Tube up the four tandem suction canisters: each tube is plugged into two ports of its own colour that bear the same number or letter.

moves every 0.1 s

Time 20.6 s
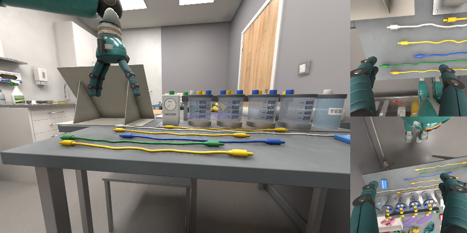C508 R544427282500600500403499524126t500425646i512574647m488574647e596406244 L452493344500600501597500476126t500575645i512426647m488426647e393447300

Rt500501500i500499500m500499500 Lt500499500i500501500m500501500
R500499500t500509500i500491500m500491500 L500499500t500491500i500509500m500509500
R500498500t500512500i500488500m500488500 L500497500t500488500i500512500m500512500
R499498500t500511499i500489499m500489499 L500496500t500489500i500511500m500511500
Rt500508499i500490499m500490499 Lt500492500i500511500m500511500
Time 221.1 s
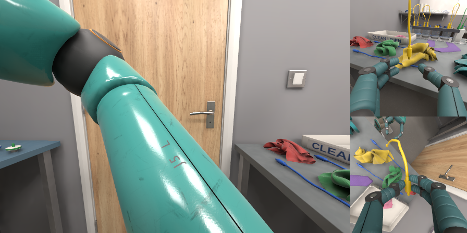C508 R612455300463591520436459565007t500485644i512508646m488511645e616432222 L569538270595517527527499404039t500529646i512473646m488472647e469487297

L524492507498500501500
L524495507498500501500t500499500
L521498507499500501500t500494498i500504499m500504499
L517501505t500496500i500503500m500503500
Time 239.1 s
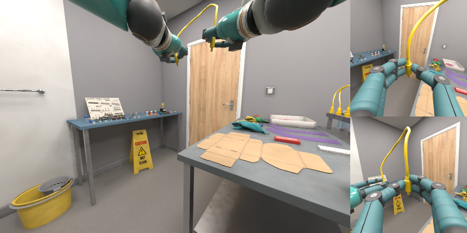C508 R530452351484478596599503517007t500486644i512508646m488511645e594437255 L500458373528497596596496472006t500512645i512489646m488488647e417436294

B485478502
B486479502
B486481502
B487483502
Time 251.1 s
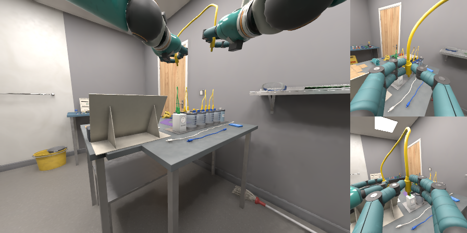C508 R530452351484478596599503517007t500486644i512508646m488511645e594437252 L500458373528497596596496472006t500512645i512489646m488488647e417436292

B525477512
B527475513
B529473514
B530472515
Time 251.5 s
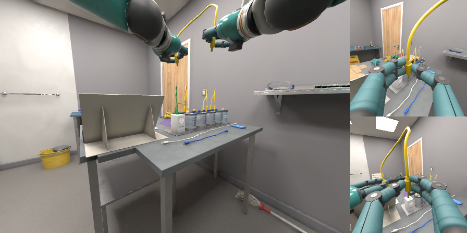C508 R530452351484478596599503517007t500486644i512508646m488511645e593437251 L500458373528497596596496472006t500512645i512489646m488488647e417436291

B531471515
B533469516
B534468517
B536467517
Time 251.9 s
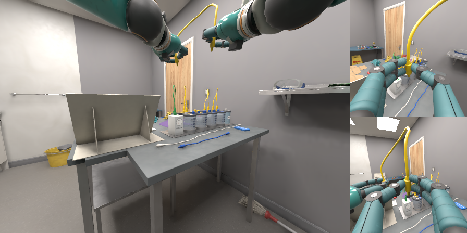C508 R530452351484478596599503517007t500486644i512508646m488511645e593437251 L500458373528497596596496472006t500512645i512489646m488488647e416436291

B537466517
B538465518
B539464519
B539463519
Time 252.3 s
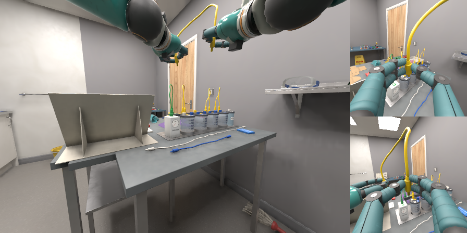C508 R530452351484478596599503517007t500486644i512508646m488511645e593437251 L500458373528497596596496472006t500512645i512489646m488488647e416436291

B540463520
B541462520
B542462520
B542461520
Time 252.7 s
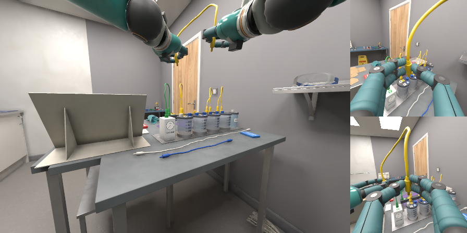C508 R530452351484478596599503517007t500486644i512508646m488511645e592437251 L500458373528497596596496472006t500512645i512489646m488488647e416436291

B542461520
B542461520
B543461521
B543460521
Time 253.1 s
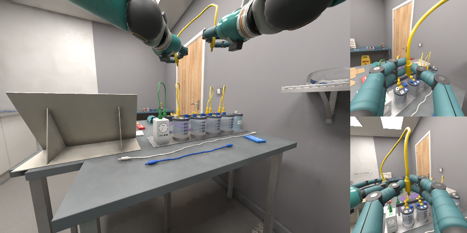C508 R530452351484478596599503517007t500486644i512508646m488511645e593437251 L500458373528497596596496472006t500512645i512489646m488488647e416436291

B542461520
B542461520
B542461520
B541462520
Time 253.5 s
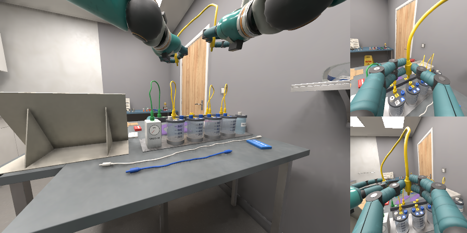C508 R530452351484478596599503517007t500486644i512508646m488511645e593437251 L500458373528497596596496472006t500512645i512489646m488488647e416436291

B541463520
B540463520
B539463519
B538464518
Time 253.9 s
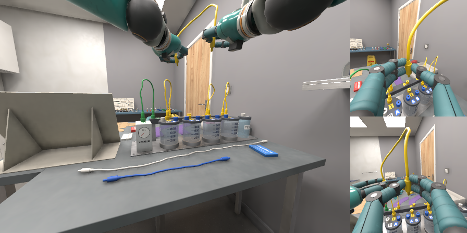C508 R530452351484478596599503517007t500486644i512508646m488511645e593437251 L500458373528497596596496472006t500512645i512489646m488488647e416436291

B537465518
B537466518
B535468517
B534469516
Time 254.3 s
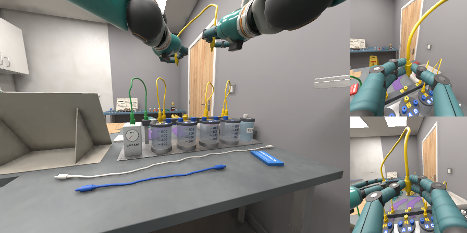C508 R530453351484478596599503517007t500486644i512508646m488511645e593437251 L500458373528498596596496472006t500512645i512489646m488488647e416436291

B532470515
B531471515
B529473514
B528474513
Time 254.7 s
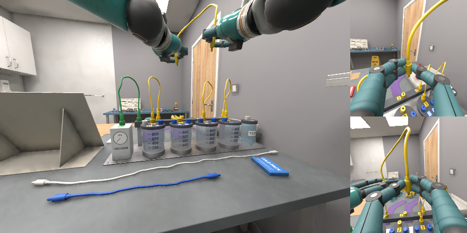C508 R530453351484478596599503517007t500486644i512508646m488511645e593437252 L500458373528498596596496472006t500512645i512489646m488488647e416436291

B526476513
B524477512
B522479511
B521480510
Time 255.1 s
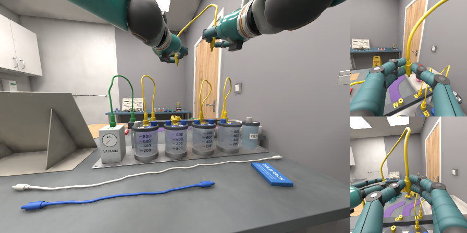C508 R530452351484478596599503517007t500486644i512508646m488511645e594437252 L500458373528497596596496472006t500512645i512489646m488488647e417436292

B519482509
B516484508
B514487507
B512489506
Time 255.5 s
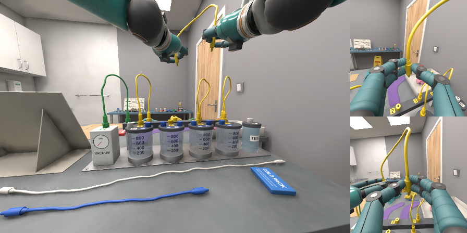C508 R530453351484478596599503517007t500486644i512508646m488511645e594437253 L500458373527497596596496472006t500512645i512489646m488488647e417436292

B511490505
B509492504
B506494503
B504496502
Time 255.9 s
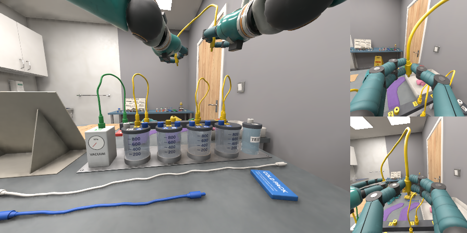C508 R530453351484478596599503517007t500486644i512508646m488511645e594437253 L500458373527498596596496472006t500512645i512489646m488488647e417436292

hold
hold
hold
R498501501500499500500 L500505502
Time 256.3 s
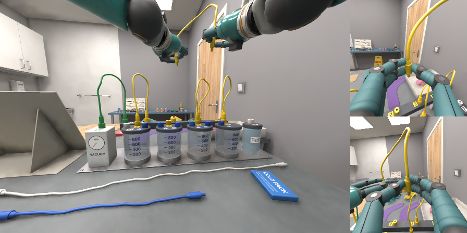C508 R530452351484478596599503517007t500486644i512508646m488511645e595437253 L500458373528497596596496472006t500512645i512489646m488488647e418436292

R496503503499498500500 L500512504499499500500
R492507506498497499500 L499523509497498500500
R488509508498495498500 L498532513496497500500
R485512511497494498500 L499542516496497500500
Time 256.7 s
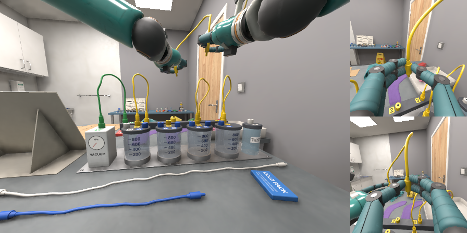C508 R526456354478481596597502523007t500486644i512508646m488511645e594438255 L499470378524502597597495476006t500512644i512489646m488488647e420440295

R483513512496493499500 L498549518496497500500
R482514513496493499500 L497552518495497502500
R482514513497493498500 L497552518494496505500
R480515513497491498500 L497550517494495509500
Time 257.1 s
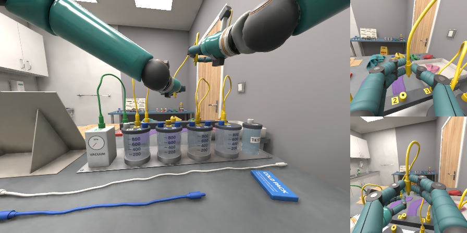C508 R518462360467486593594501533007t500486644i512508646m488511645e590442259 L498493386518511598598498482006t500512644i512489646m488488647e427451300

R478517515496490497500 L497546515494495512500
R479517515496491497500 L498535509495497509500
R480515513496492498500 L499523504498498504500
R486510509497494499500 L499513501
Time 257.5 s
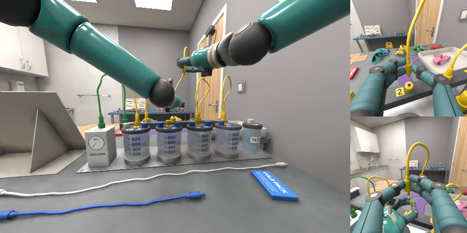C508 R508469366455493589589500545007t500486644i512508646m488511645e586448264 L497507390512517598599508486006t500512644i512489646m488488647e433458303

R492506505498497499500 L500507499
R497503502 L500502500
hold
L500500500
hold
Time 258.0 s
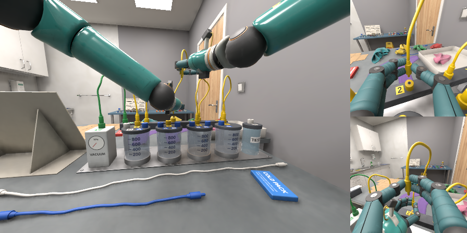C508 R507470367453495588588500547007t500486644i512508646m488511645e584449265 L497508390512517598599508486006t500512644i512489646m488488647e434459303

L500500500
L500503499
L500507498501500500500
L500509497
L500510498
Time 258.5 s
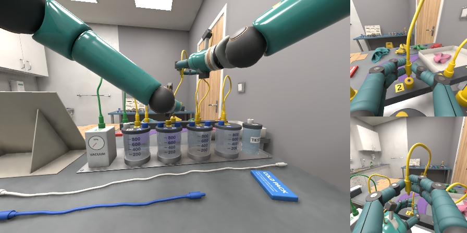C508 R507470367453495588588500547007t500486644i512508646m488511645e584449265 L497510389512517598599508486006t500512644i512489646m488488647e434461303

L500509499
L500508499
L500507500501500500500
L500507500
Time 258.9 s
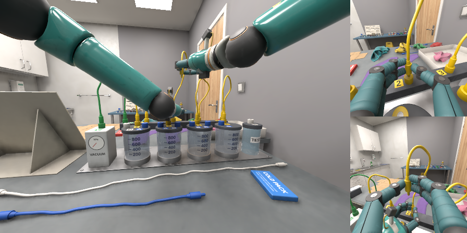C508 R507470367453495588588500547007t500486644i512508646m488511645e584449265 L497513389512516598599508486006t500512644i512489646m488488647e435463304

L500508500
L500509500
hold
hold
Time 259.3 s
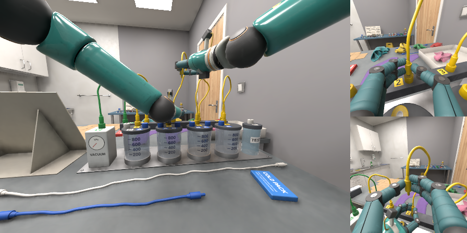C508 R507470367454495588588500547007t500486644i512508646m488511645e584449265 L497515389512515598599508487006t500512644i512489646m488488647e435465304

L500509499t500470482i500524488m500526487
L500512499t500468479i500526486m500528485
L500516499t500467478i500527485
L500519500
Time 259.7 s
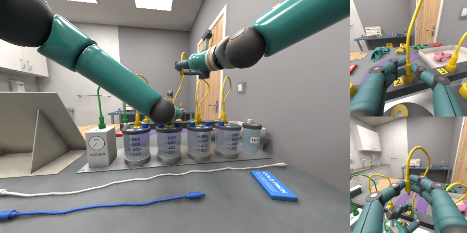C508 R507470367454494588588500547007t500486644i512508646m488511645e584449265 L497516389512514598599508487006t500512644i512488646m488488647e436466304

L500521500t500468479m500529484
L499521499
hold
hold
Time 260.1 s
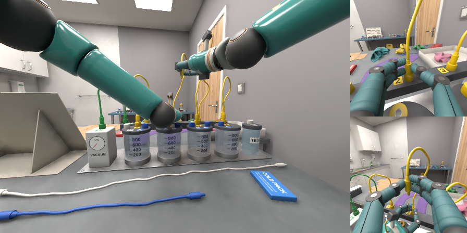C508 R507471367454494588589500547007t500486644i512508647m488511645e584450266 L497517390512512599599508487006t500511644i512488646m488488646e436467305

L499516499
L499510499
L500506499
L500503499
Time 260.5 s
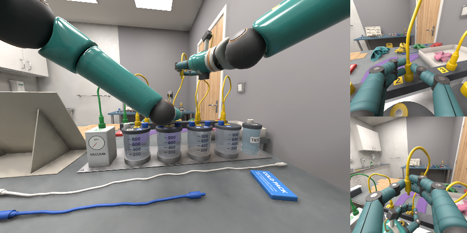C508 R507471367453495588588501547007t500486644i512508647m488511645e584449266 L497516389512514598599509487006t500512644i512488646m488488646e436466304

hold
L500503499
hold
hold
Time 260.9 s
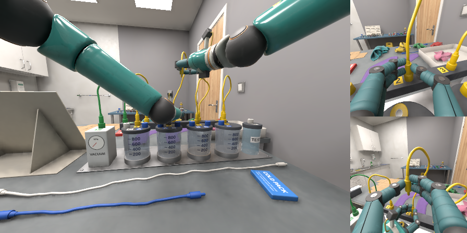C508 R507470367453494588588500547007t500486644i512508647m488511645e584449265 L497516389512515598599509487006t500512644i512489646m488488646e435465304

Lm500528485
Lt500477487i500518491m500520490
Lt500497497i500502497m500502497
Lt500511501i500490500m500490500
Lt500513501i500488500m500488500
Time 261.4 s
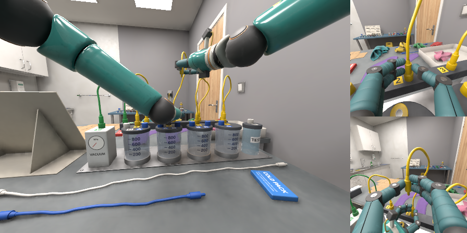C508 R507470367454494588588500547007t500486644i512508647m488511645e584449265 L497517389512516598599509486016t500517644i512484646m488484646e435465304

Lt500514502i500487501m500488501
Lt500506501i500494501m500495501
Lt500501500i500499500m500499500
L500501500i500501500
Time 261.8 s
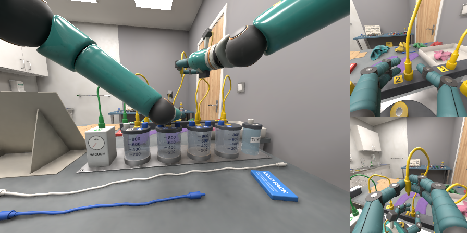C508 R507470367453494588588500547007t500486644i512509647m488511645e584449265 L497517389512516598599508486033t500526645i512476647m488476647e435465304

R500503500 L499500497t500499500
R500506499 L499499494
R500510497500500499500 L498496488
R500513496500500498500 L495494481e493488498
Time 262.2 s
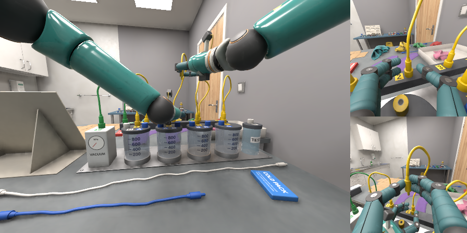C508 R507473366454495588589499547007t500486644i512509647m488511645e585450265 L496515385512516598599508486031t500525645i512476646m488476646e434464304

R500514495500500497500 L486491474500501500500
R499514495499500497500 L476490467500502499500
R499513496 L466488464501502498500
R499515497500501498500 L461486463502503497500
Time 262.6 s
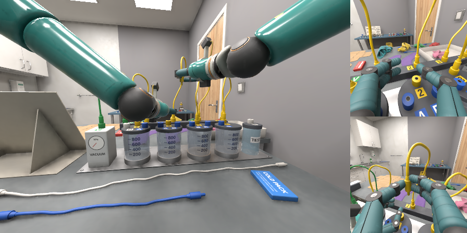C508 R507478364454497589589497546007t500486644i512508647m488511645e585451265 L485510370515514598598507484031t500525645i512476646m488476646e422456301

R500526498500501497500 L465482464501503497500
R499537499499500497500 L474477466500503498500
R496547502499500497500 L486474474500502498500
R491549506500500498500 L496475483
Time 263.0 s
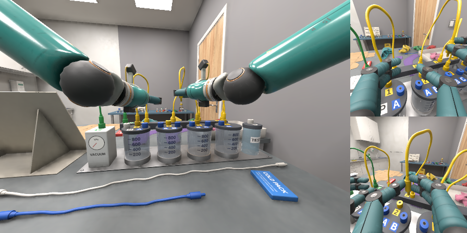C508 R505495364454500589589493546007t500486644i512508646m488511645e583459268 L476500357520513597598503480031t500525645i512476646m488476646e405449293

R477537516501499503500 L502482494499499500500
R466520522501499508500 L505489504499498502500
R472514517500500508500t500519491i500482492m500487495 L505494511499496503500
R486513508500500504500t500522489i500480490m500485493e482517505 L505496513499496504500
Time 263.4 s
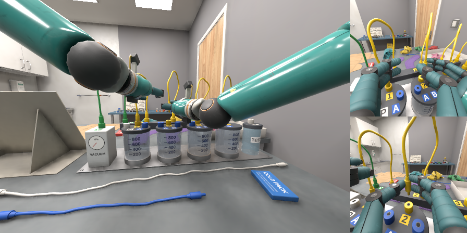C508 R494505371453495588588500547007t500486644i512508647m488511645e572474274 L477495359515515598598506484031t500525645i512476646m488476646e407445292

R496510503t500521490i500481491 L505498509499497503500
R500506501t500518492i500483492m500488495 L504499505500498502500
R500504500 L501500503500499501500
R500502500
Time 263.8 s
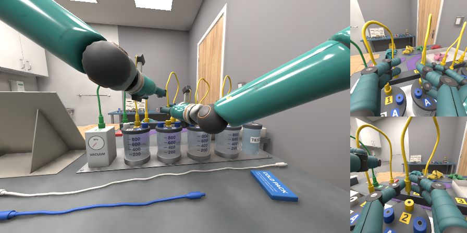C508 R494507372453494588588500547007t500486644i512508647m488511645e569477274 L478494361513516598599509486031t500525645i512476646m488476646e410444293

hold
hold
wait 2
R499504500
R499507500499500500500
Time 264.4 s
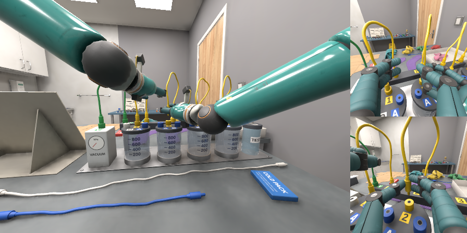C508 R494508372453495588588500547007t500486644i512508647m488511645e569477274 L478494361513516598599509486031t500525645i512476646m488476646e410444293

R499509500498500500500
R500509500
R500509500499500500500
R500508501
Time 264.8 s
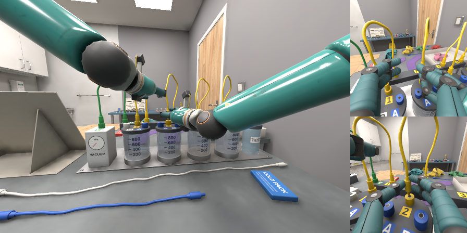C508 R493512372453496588588501547007t500486644i512508647m488511645e569480274 L478495361513516598599509486031t500525645i512476646m488476646e410444293

R500508501
R500508500
R499508499t500519490i500482491m500486494
R499509499t500522489i500480490m500484493
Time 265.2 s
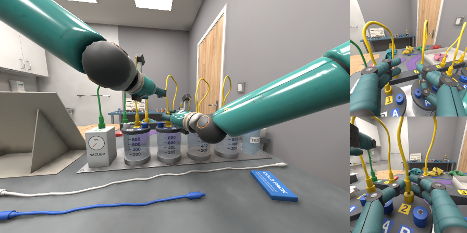C508 R494514372454496588588501547007t500486644i512508647m488511645e568482274 L478494361513516598599509486031t500525645i512476646m488476646e410444294

R499508500t500525487i500478489m500482492
Rt500526486i500477488m500481491
hold
Ri500476488
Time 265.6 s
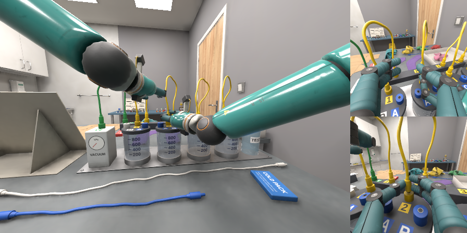C508 R494515372454496588588501547006t500487644i512509647m488511645e568482274 L478495361513516598599509486031t500525645i512476646m488476646e410444294

hold
R499507499t500530482i500473485m500477489
R499510499t500531480i500471483m500476487
R499513500t500532480m500475487
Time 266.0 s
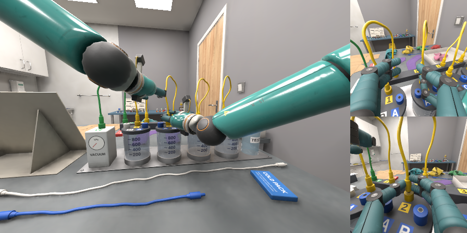C508 R494515372454495588589501546006t500487644i512509647m488511645e568483274 L478495361513516598599509486031t500525645i512476646m488476646e410444294

R499517500
R499520499
R499520500
R499522500
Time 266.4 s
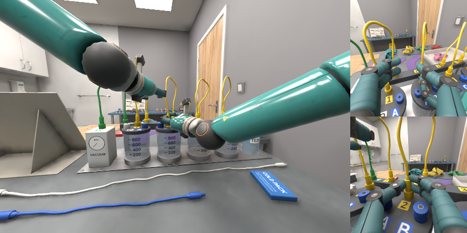C508 R494516373454493588589501546006t500487644i512509647m488511645e567485274 L478495361513516598599509486031t500525645i512476646m488476646e410445294

hold
R499520500
R499515500
R499510499
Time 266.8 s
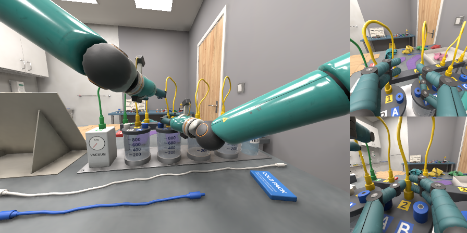C508 R494516373454493588589501546006t500487644i512509647m488511645e567485275 L478495361513516598599509486031t500525645i512476646m488476646e410445294

R499506500
R499503500
hold
hold
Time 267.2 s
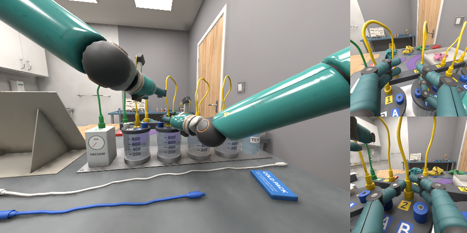C508 R494516372453496588588501547006t500487644i512509647m488511645e568483274 L478494361513516598599509486031t500525645i512476646m488476646e409444294

hold
hold
Rt500530482i500472484m500476488
Rt500519490i500484491m500486493
Rt500500499i500503498m500502499
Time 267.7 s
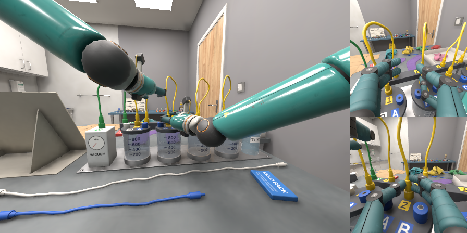C508 R494516372453496588588501547007t500487644i512509647m488512646e568483274 L478494361513516598599509486031t500525645i512476646m488476646e409444293

Rt500489502i500514500m500511501
Rt500487502i500515500m500512501
Rt500488502i500514500m500511501
Rt500496501i500506500m500505501
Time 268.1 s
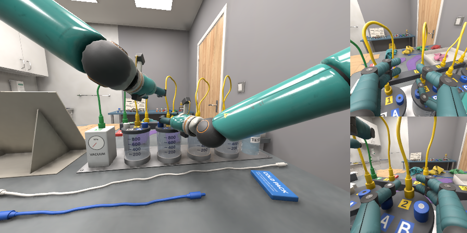C508 R493517372453496588588501547033t500474646i512524646m488524646e568484274 L478494361513516598599509486031t500525645i512476646m488476646e410444293

Ri500501500m500501500
Rt500501500m500499500 L500501500499500500500
R501501499 L501502499497499499500
R502501497i500499500 L502503497495499496500
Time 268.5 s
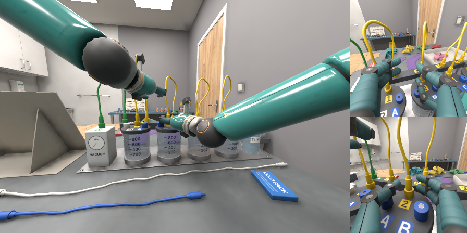C508 R494517372453496588588501547032t500475646i512524646m488524647e568483274 L479494360512518598599507486031t500525645i512476646m488476646e410444293

R503500495 L503505494490498493500
R503500493 L503507492486497491500
R504499491 L504508489483495488500
R505499490 L505510488480494486500
